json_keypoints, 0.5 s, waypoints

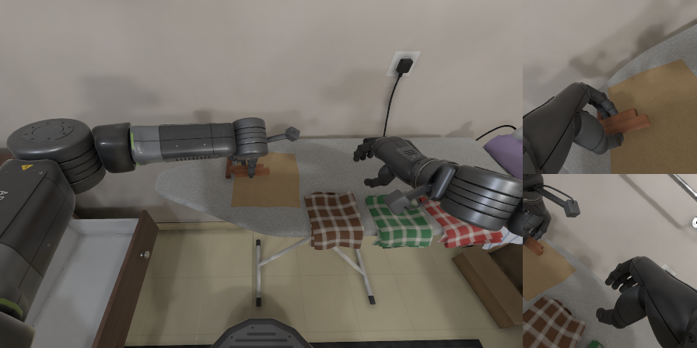R 421 -233 1052, 41 11 -90, 87 24 43, 42, tips 15 18 125, 21 75 126, 4 75 126, -13 76 122, -27 77 109. L 526 37 943, 0 0 -100, -96 -29 0, 28, tips 16 -20 125, 24 -61 125, 6 -65 126, -10 -43 56, -22 -42 51. Base. Head 0 49. Camera 75 -2 1439, 65 0 -76, 0 -100 0
{"right": {"points": [371.6, -246.3, 1160.7, 393.7, -239.9, 1038.8, 448.1, -225.2, 1065.4], "thumb": [14.6, 17.7, 124.9], "index": [20.6, 74.8, 125.7], "middle": [4.1, 75.2, 125.6], "ring": [-12.8, 75.5, 121.9], "little": [-27.2, 77.3, 109.2]}, "left": {"points": [526.4, 36.9, 1063.3, 503.2, 29.5, 943.4, 549.5, 43.6, 943.3], "thumb": [15.8, -19.8, 124.6], "index": [23.7, -61.4, 125.4], "middle": [6.3, -65.0, 125.6], "ring": [-10.0, -43.0, 55.8], "little": [-21.8, -41.6, 51.0]}, "base": [0.0, 0.0, 0.000], "head": [0.000, 0.851]}

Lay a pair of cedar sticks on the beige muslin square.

{"right": {"points": [371.5, -250.4, 1159.7, 393.8, -244.0, 1038.0, 448.0, -229.3, 1064.5], "thumb": [14.5, 18.0, 124.9], "little": [-27.3, 77.4, 109.2]}, "left": {"points": [525.1, -7.8, 1043.8, 509.5, -11.2, 923.7, 542.1, -3.9, 923.9], "thumb": [16.2, -32.7, 121.6], "index": [22.7, -54.9, 123.5], "middle": [6.0, -58.6, 123.5], "ring": [-10.2, -43.3, 55.6], "little": [-21.2, -40.8, 51.2]}, "head": [0.000, 0.849]}
